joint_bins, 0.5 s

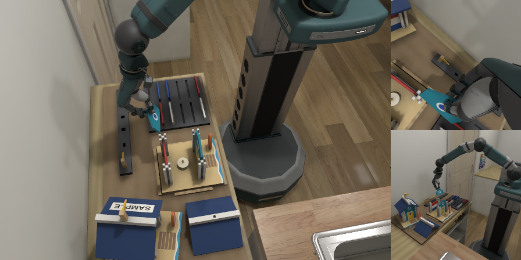R joints 71 52 72 48 22, 281 -573 1067, 7 49 -87, -2 -87 -49, 3, tips 16 37 124, 22 55 126, 4 54 125. Torso joints 807. Base. Camera 809 -543 1741, -54 11 -83, 19 98 1

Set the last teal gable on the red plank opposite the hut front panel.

129 127 129 128 127 0 128 128 128 128 128 128 128 128 128 128 202 128 128
